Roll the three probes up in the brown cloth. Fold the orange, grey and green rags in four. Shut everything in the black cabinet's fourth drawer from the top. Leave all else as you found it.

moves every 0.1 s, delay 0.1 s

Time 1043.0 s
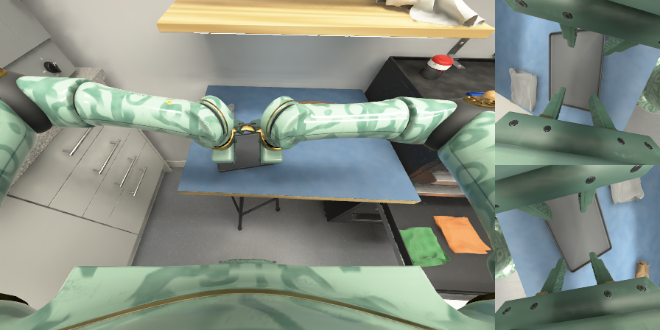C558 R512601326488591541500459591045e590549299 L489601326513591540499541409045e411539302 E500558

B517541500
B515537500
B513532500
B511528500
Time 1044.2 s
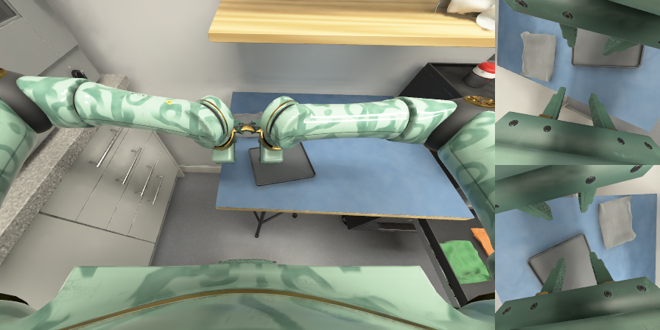C558 R512601326488590541500459591045e590549300 L489601327513591540499541409045e411539302 E500558

hold
hold
R501500505499500500500 L500501505499500500500
R501502511498500500500 L501502510498500500500
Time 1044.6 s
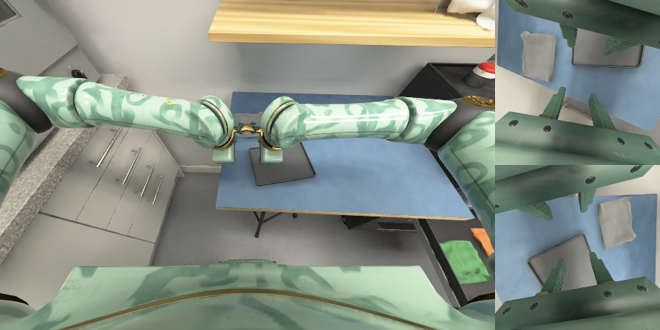C558 R512601326488590541500459591045e590549299 L489601327513591540499541409045e411539302 E500558

R502504517497500501500 L502503517497500500500
R503504521496499501500 L502504521496499501500
R503504523495499501500 L501505523496499501500
R502505524496500501500 L502505523496500500500
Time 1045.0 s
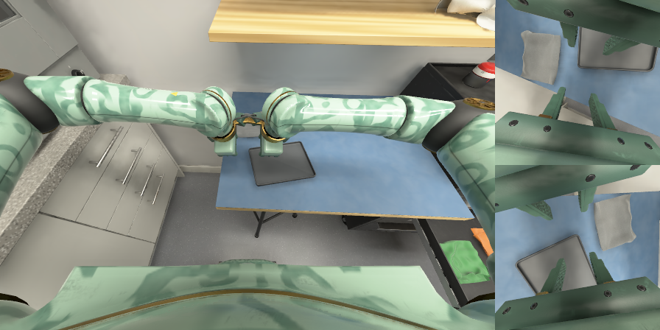C558 R513602333487592537500463593045e590550299 L490602333512592536500537407045e413540303 E500558

R501506524496500501500 L501505523496500500500
R501505524496500501500 L501505523496499501500
R501505524495500500500 L501506524495500501500
R501505525494500500500 L501506524494500500500
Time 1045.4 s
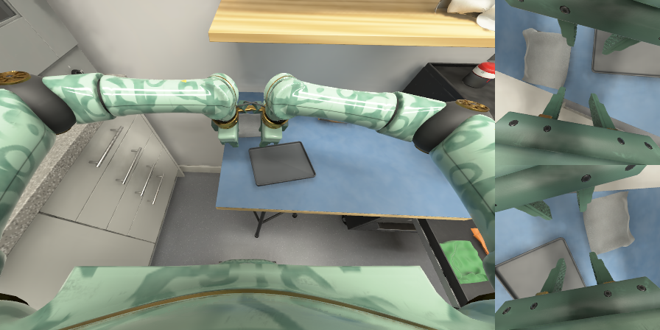C558 R514605343486594530500470595045e588551300 L490605343511595530500530405045e417541304 E500558

R499505525494500500500 L501506523494500499500
R500506523494500500500 L501506522493500500500
R500508518493500500500 L501507517493500500500
R500509512492500500500 L501508512493500500500
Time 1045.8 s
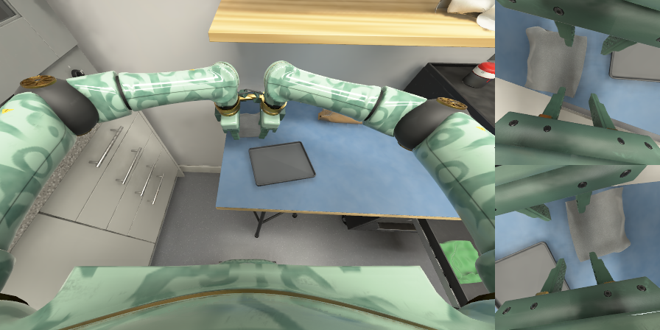C558 R514608354486597520500479598045e581552302 L491608354510597520500520402045e424544305 E500558

R500508506493500500500 L500509506493500500500
R500506502495500500500 L500507502495500500500
R500504500 L500504500497500500500
R500501500
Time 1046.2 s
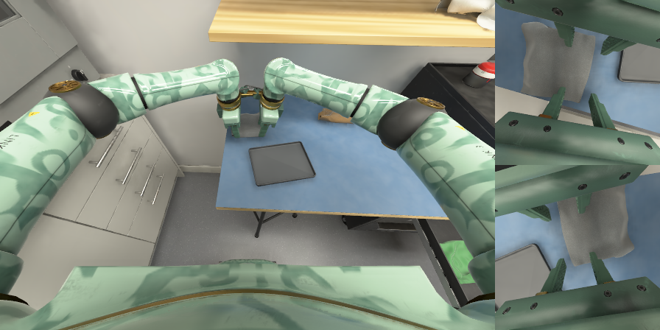C558 R514611358486599510500490599045e574553303 L491612357510599510500510401045e430546306 E500558

hold
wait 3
R500499500 L500499500
L499499500
hold
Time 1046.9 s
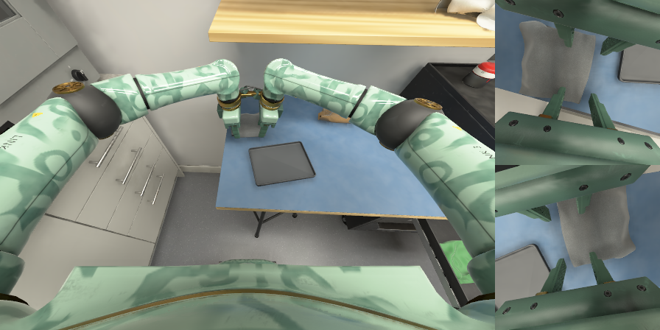C558 R514612358486599510500490600045e574553303 L491612357510599509500509400045e431547306 E500558

hold
hold
R500500500 L502500501
R500501500499500501500 L503502501500499499500
R500504500 L504504501
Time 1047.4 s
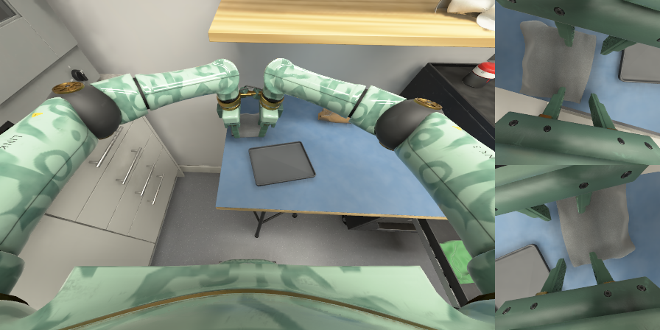C558 R514612358486599510500490600045e574553303 L491612358510599509500509400045e431547306 E500558

R500506500499500501500 L503505502500500499500
R500507500499500501500 L502506501
R500507500 L501506500
R500506499 L500506499
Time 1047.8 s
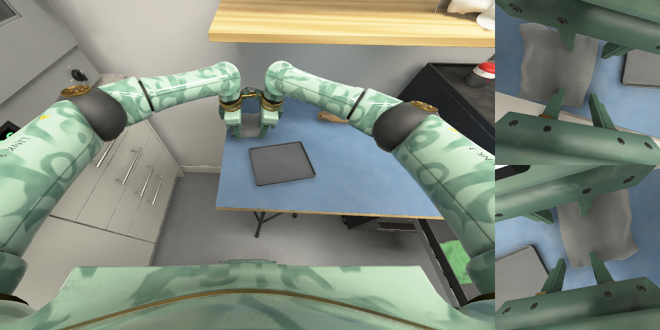C558 R514614358485598508500492600045e573554303 L492614358512599509500509400045e433548306 E500558

R500504499 L500504499
R500502500 L500502499
hold
hold
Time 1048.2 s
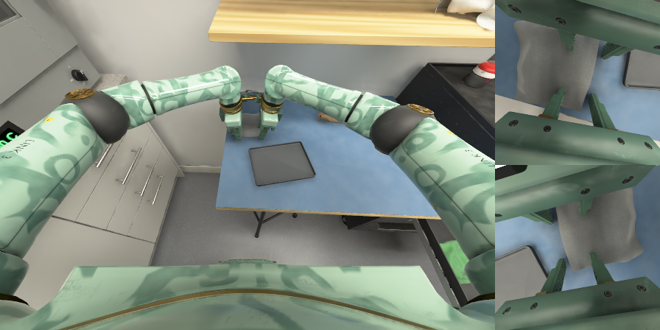C558 R514616358484598508500492600045e573556303 L492616358512599509500509400045e433550305 E500558

R500499499
hold
R500500499 L500500500
R500501500 L500501500
R500502500 L500502499
R500502499 L500502499
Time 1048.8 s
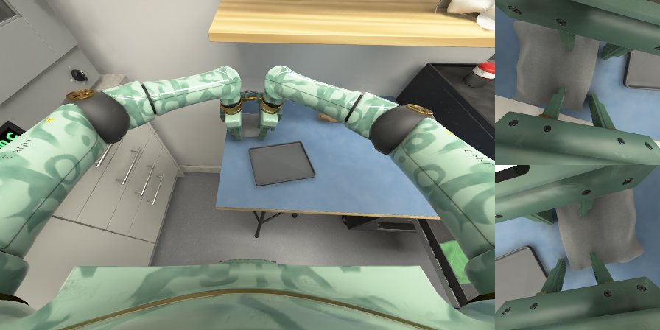C558 R514617358484598508500492600045e573556303 L492617358512599509500509400045e433550305 E500558

R500502499 L500502500
L500502500
R500502500
hold
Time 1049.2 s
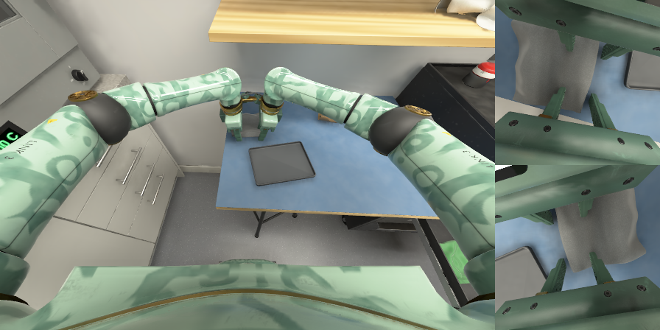C558 R514618358484598508500492600045e573556303 L492617358512599509500509400045e433550306 E500558

L500503500
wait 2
R500502501500500500493
R500502502501500500500
R500502504502500500492
